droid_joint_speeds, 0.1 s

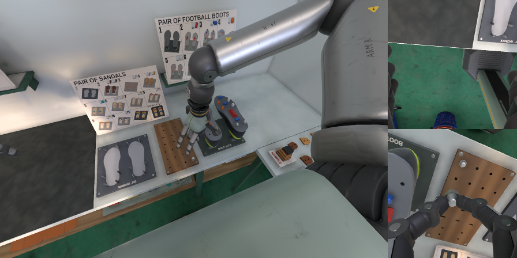R joints 119 36 -119 127 -66 11 63, 420 -156 178, 0 1 -100, -42 91 1, 6, tips 0 -13 144, 23 79 144, 0 11 146, -23 85 142. L joints -15 133 16 109 -70 37 -142, 453 425 332, 0 0 -100, 0 -100 0, 126, tips 0 76 145, 23 -74 147, 0 -74 147, -23 -74 147. Torso joints 761. Base. Head -21 53. Camera 123 -25 661, 56 -22 -80, -36 -93 0

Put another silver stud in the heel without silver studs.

[0.24, 0.60, -0.36, -0.08, -0.08, 0.03, -1.20, 1.00, 0.000, 0.000, 0.000, 0.000, 0.000, 0.000, 0.000, 0.000, 0.000, 0.000, -0.016, 0.007, 0.01, 0.00, -0.01, -0.01, -0.01, 0.01, -0.01, 0.00, 0.000, 0.000, 0.000, 0.000, 0.000, 0.000, 0.000, 0.000, 0.000, 0.000, 0.000, 0.000, -0.004, 0.000, 0.000, 0.00, 0.00, 0.00]
